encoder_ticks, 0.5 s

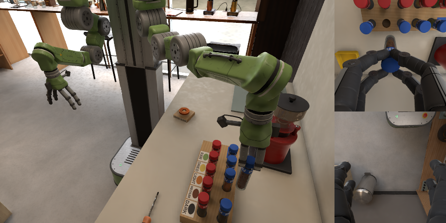R joints -1 -63 96 86 105 165 16, 339 -190 159, 0 0 -100, 0 100 0, 126, tips 18 -74 147, 18 74 147, -18 74 147, -18 -74 147. L joints 45 70 21 13 40 -126 -5, 526 669 267, -1 9 -100, -100 5 1, 0, tips 20 6 145, 18 -9 145, -18 -10 145, -18 11 146. Torso joints 710. Base. Camera 929 591 711, -74 -29 -61, -34 94 -3
2032,1329,3139,3021,3241,3924,2233,126,18,-74,147,18,74,147,-18,74,147,-18,-74,147,2560,2848,2285,2200,2505,619,1996,0,20,6,145,18,-9,145,-18,-10,145,-18,11,146,710,0,0,2048

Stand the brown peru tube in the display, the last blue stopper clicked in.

2032,1327,3142,3021,3240,3925,2232,126,18,-74,147,18,74,147,-18,74,147,-18,-74,147,2519,2645,2392,2287,2495,637,2021,0,18,-1,141,18,5,138,-18,5,139,-18,-5,138,709,0,0,2048
